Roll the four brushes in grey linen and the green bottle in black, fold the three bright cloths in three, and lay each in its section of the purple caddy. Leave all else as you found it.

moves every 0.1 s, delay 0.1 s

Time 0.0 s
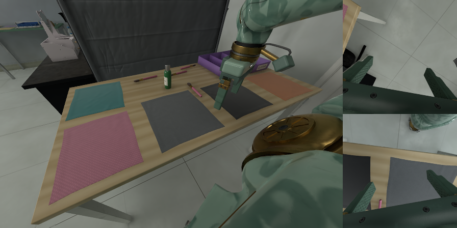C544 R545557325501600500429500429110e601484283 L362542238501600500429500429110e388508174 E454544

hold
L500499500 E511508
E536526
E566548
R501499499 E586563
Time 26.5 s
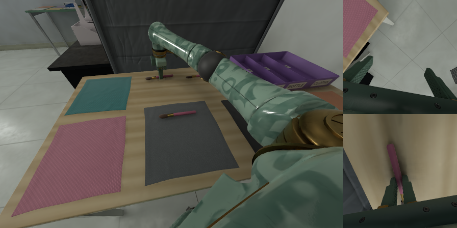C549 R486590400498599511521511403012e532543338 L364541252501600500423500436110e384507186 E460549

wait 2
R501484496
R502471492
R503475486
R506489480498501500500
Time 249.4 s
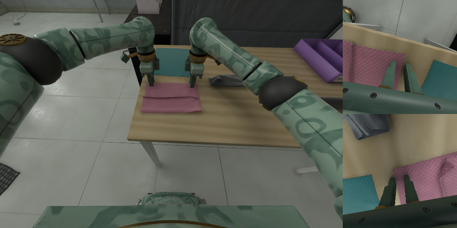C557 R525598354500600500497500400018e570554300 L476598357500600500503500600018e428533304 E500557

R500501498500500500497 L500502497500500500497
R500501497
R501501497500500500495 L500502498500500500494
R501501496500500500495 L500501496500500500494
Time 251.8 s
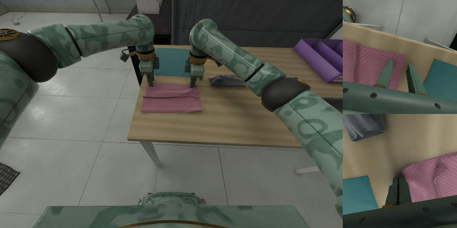C557 R525598352500600500497500400002e572555299 L476596356500600500503500600030e427531303 E500557

L500503499
L500503499
L500503499500500500496
L500502498
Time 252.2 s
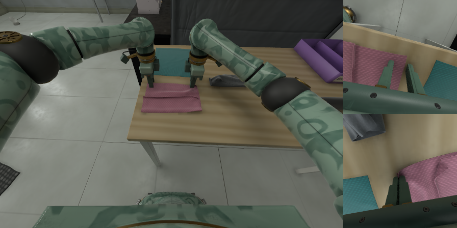C557 R525598352500600500497500400002e572555299 L476598355500600500503500600023e427532303 E500557

L500502497500500500496
hold
L500502498500500500497
L500502497
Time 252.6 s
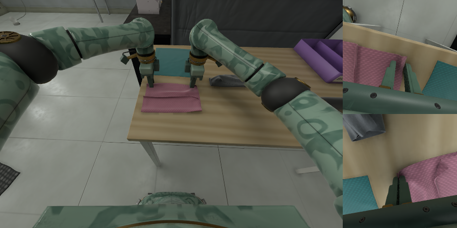C557 R525598352500600500497500400002e572555299 L476598355500600500503500600015e426532303 E500557

L500502497500500500496
L500502497
L500502497501500500494
L500502496500500500494
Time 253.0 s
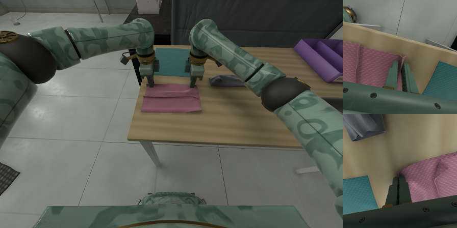C557 R525598352500600500497500400002e572555299 L476598354500600500503500600003e425532303 E500557

L499502496500500500500
L500502496
hold
L500502499
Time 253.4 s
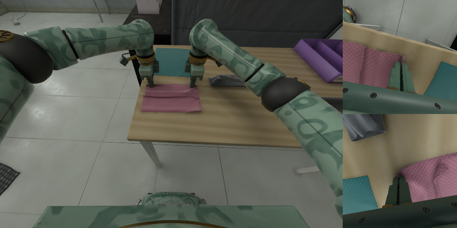C557 R525598352500600500497500400002e572555299 L476598353500600500503500600003e424532303 E500557

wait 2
R500493496501500500500 L500493499501500500500
R500484493503500500500 L500484497503500500500
R500476489506500500500 L500476491507500500500
R500473484510500500500 L500474485510500500500
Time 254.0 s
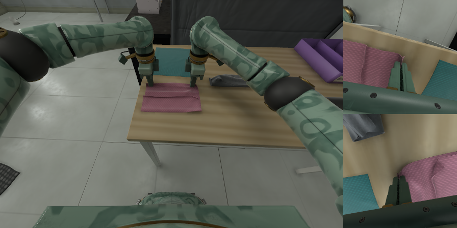C557 R525594350500600504497504400002e577553298 L476593351500600504503496600003e420527302 E500557

R501475480513500499500 L499476480513500500500
R501479477515500499500 L500479477515500499500
R500486479513500500500 L500486479514500499500
R500493483510500500500 L500493483511500500500
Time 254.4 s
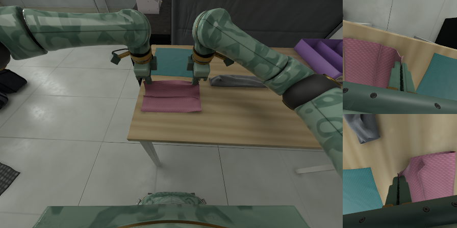C557 R525584342501597524498524403002e587551296 L476584343501597524503476597003e410520298 E500557

R500496486509501500500 L500496486509500500500
R500497486510501500500 L500497486509500500500
R499499486510500500500e507507495 L500499486509500500500
R500501486509500499500e506509495 L500502485509500500500
